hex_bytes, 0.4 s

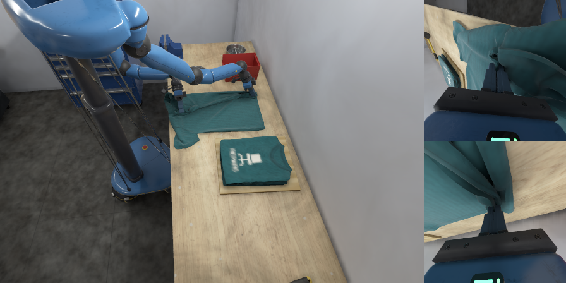R 298 1081 1168, 47 88 -7, 14 0 99, 3. L -159 1081 1004, 17 71 -68, -8 70 71, 7. Base. Camera 1991, 2 81 58, 100 -3 0

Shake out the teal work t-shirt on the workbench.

80080080080080080098F8067FE809800800800B2C800800800
